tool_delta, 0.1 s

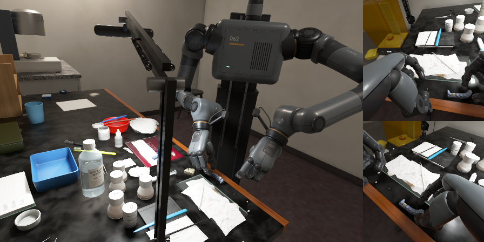R 129 426 634, 44 88 -17, -59 14 -79, 9, tips 17 29 124, 25 65 125, 6 44 75, -13 40 67. L 215 385 560, -33 91 26, 43 -10 90, 12, tips 17 -26 108, 26 -67 109, 6 -44 75, -13 -40 67. Camera 454, 3 37 93, 100 -7 0

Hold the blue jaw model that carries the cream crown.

R496502513500500500494t501506498i500494498m500499500r500500499 L500500500500500500501t500500500i500499500m500500501r500500501
